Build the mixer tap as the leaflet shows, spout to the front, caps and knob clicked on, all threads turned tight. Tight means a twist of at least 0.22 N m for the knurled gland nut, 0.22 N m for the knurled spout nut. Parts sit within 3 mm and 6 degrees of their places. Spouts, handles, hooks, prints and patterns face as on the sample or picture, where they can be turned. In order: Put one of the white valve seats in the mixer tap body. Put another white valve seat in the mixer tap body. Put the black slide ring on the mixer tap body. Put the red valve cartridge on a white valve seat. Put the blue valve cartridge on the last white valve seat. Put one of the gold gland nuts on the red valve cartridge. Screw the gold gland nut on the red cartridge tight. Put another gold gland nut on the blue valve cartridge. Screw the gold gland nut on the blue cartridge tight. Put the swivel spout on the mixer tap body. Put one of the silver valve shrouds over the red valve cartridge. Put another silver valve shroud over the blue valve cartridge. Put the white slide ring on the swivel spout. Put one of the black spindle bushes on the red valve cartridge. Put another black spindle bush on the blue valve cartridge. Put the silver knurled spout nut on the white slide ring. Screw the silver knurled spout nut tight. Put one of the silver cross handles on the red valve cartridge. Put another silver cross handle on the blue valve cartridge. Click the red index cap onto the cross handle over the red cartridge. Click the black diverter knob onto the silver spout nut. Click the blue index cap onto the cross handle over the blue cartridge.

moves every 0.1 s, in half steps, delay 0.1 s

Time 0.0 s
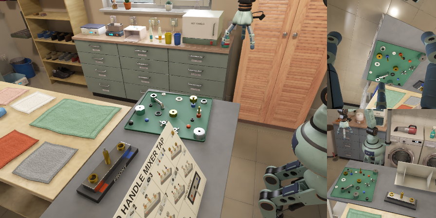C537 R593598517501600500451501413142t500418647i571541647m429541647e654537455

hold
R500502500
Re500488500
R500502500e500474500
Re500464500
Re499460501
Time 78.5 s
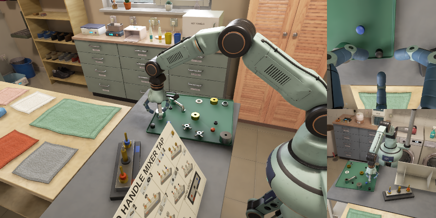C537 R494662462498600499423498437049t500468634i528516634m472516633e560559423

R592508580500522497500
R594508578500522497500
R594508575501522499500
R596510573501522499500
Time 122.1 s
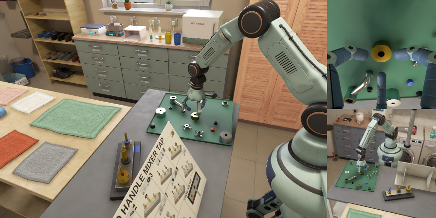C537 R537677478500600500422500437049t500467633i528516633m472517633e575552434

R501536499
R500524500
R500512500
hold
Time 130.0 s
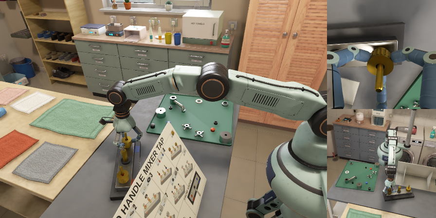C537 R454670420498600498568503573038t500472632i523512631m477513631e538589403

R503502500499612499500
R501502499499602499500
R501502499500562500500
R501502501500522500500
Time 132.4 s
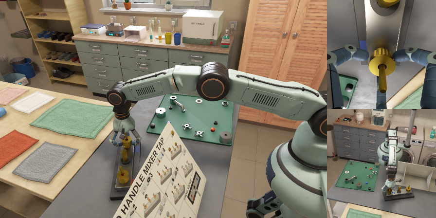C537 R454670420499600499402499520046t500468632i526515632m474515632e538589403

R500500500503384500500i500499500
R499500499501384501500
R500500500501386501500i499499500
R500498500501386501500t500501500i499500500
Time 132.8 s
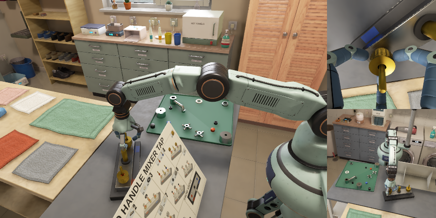C537 R454670420499600500416499446046t500468632i526514632m474515632e538590403

R500498500501384501500
R500500500503384500500i500501500
R500500500503384500500
R500500500500386500500
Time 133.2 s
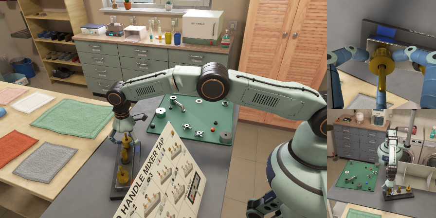C537 R454670420499600500487500401045t500469632i526515632m473515632e538590403

R500500500500384500500i501500500
R500500500501384501500
R500500500501386501500
R500498500500392500500
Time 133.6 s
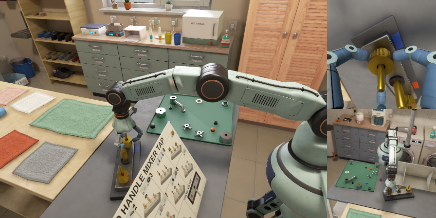C537 R454670420500600500568500427045t500469632i526515632m473515632e538590403

R500500500500434500500
R499500501500478500500i500501501m500501501
R500500500
hold
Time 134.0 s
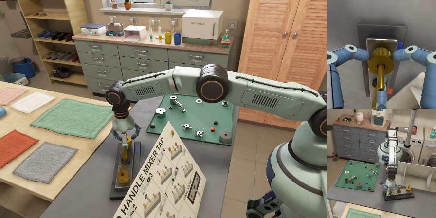C537 R454670420500600500592500460046t500469632i527515632m473515632e537591403

Rt500504500i496497500m504498500
R500500500500502500500m504497500
R500500500500504500500i496497500m504497500
R500500500500506500500t500501500i499500499m501499499
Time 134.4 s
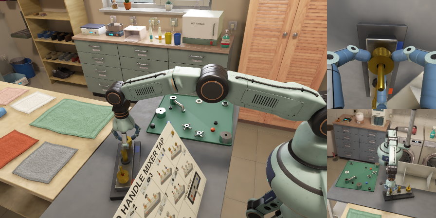C537 R454670420500600500591500459041t500471633i524514633m475514633e537591403

R500500500500510500500t500506498i493496496m507496496
R500502500500524500500t500511495i486493491m514492491
R500500500500544500500t500514493i482490488m518489488
R500500500500574500500t500512494i485492491m515490491
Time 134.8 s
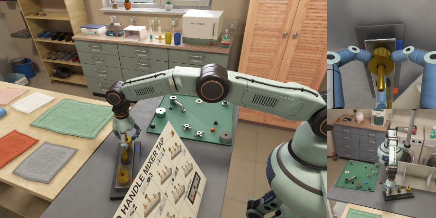C537 R454670420500600500581500442038t500473632i523513632m477514632e537591403

R500500500500600500500t500509496i488494494m512492494
R500500500499612499500i487493494m513492493
R500500500499614499500t500511495i485492492m515491492
R500500500500614497500t500512494i484491491m516490490
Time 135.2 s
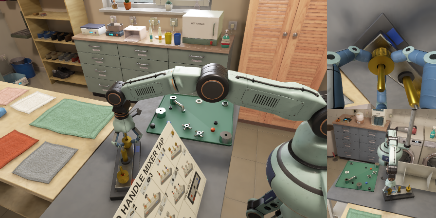C537 R454670420500600500525500403038t500473632i523513632m477514632e537591403

R500500500499616499500t500513493i483491489m517489489
R500500500500616500500
R500500503500614500500
R500500503499614499500
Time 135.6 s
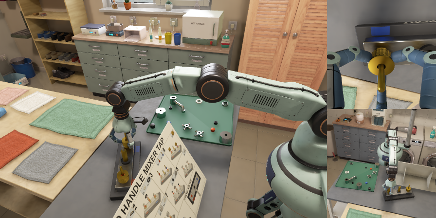C537 R454670420500600501433500426038t500473632i523513632m477514632e537591402

R500500503499614499500
R500500503499614499500
R501500501500614500500
R501500501500616500500
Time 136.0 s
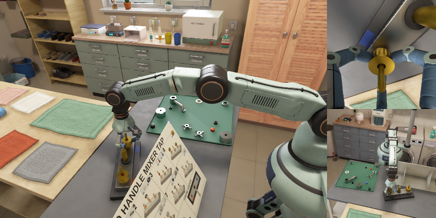C537 R454670420500600500400500502038t500473632i523513632m477514632e537591402

R500500503499616499500
R500500503499614499500
R501500501500616500500
R501500501500616500500
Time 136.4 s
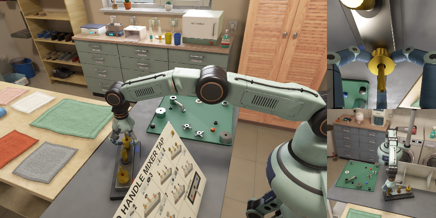C537 R454670420501600500430500571037t500473632i523513632m477514632e537592402

R501500501500614500500
R501500501500616500500
R501502501500614500500
R501502501500616500500
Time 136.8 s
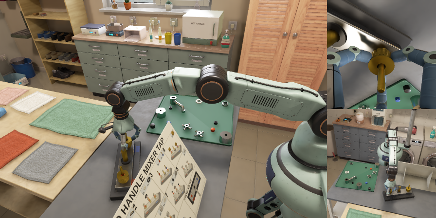C537 R454670420500600500519500598037t500473632i523513632m477514632e537592402

R501502501499614499500
R501502501499616499500i482492490
R501502501500616500500
R503502500500616500500
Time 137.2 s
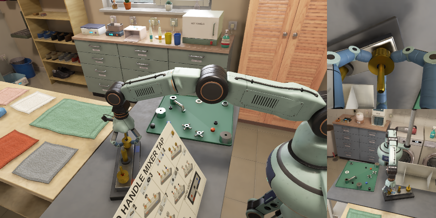C537 R454670420500600500588500548037t500473632i523513632m477514632e537591403

R503502500499606499500
R500502500499564499500
R500502500501524499500
hold
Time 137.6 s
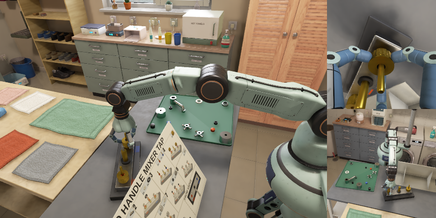C537 R454670420500600500600500499037t500473632i523513632m476514632e537592402

hold
R500502500500498500500t500510494i487494493m513492493
R500502500500494500500t500503498i495498498m505497498
R501502499500480500500t500499500i501500500m499500500
R501500499500464500500t500497500i503501500m498502500
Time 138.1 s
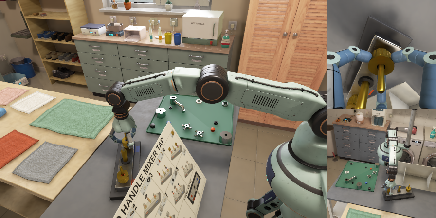C537 R454670420500600500600500503039t500473632i523514632m476513632e537591402

R500502500500432500500t500497500m498502500
R500500500500400500500
R500498500500386500500
R500498500499382501500
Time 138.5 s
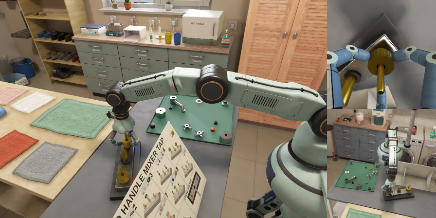C537 R454670420500600500582500558044t500469632i525514632m474515632e537592402

R500500500499384501500i501501500
R499500501501384501500
R500500500501384501500
R500500500500384500500
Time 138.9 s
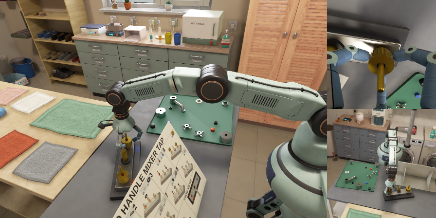C537 R454670420500600500518500598045t500469632i526515632m473515632e537591402

R500500500500384500500
R500500500500386500500t500500501i501500501
R500500500500384500500
R500500500500384500500
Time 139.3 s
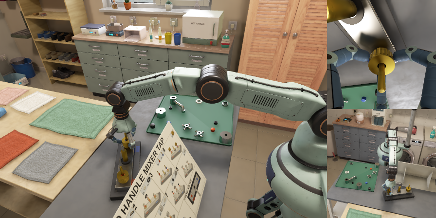C537 R454670420500600500428500569046t500469632i527515632m473515632e537592402

R500500500499384501500
R500500500500384503500
R500500500501384501500
R500500500500384500500
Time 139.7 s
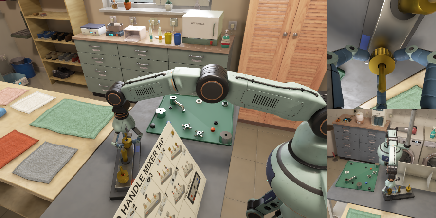C537 R454670420500600500400500499046t500469633i527515633m473515632e537591403

R500500500500382500500
R500500500501384501500
R500500500501384501500
R500500500500384500500
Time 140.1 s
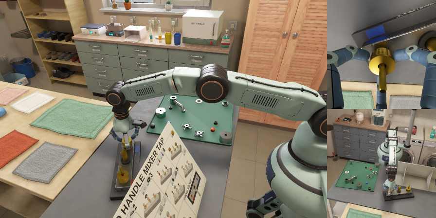C537 R454670420500600500446500416046t500469633i527515633m473515632e537591403

R500500500500384500500
R500500500501384501500
R500498500501384501500
R500500500500384500500
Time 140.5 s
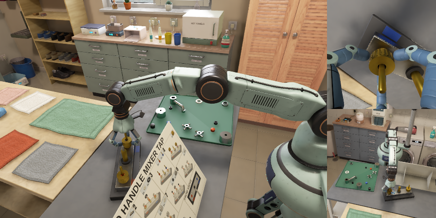C537 R454670420500600500520500402046t500469633i527515633m473515632e537591403

R500500500500384500500
R500500500501392501500
R500498500501432501500
R500500500500476500500
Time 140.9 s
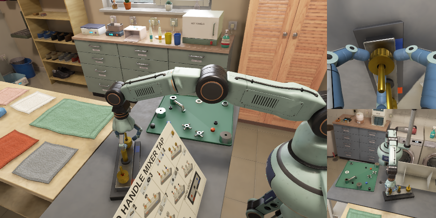C537 R454670420500600500590500456046t500469633i527515633m473515632e537591402

hold
hold
R500500500500502500500t500503500i495498500m504498501
R500500500500504500500
